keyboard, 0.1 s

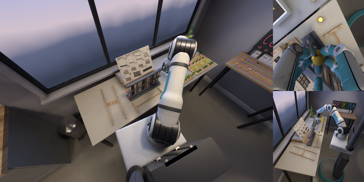R 304 742 739, 0 100 0, -82 0 -57, 23, tips 0 -20 146, 19 -6 146, 12 16 145, -12 16 146, -20 -6 146. Base. Camera 1015, 0 83 55, 100 0 0

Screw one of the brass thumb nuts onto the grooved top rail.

> a6 r7 w6 q4 x15
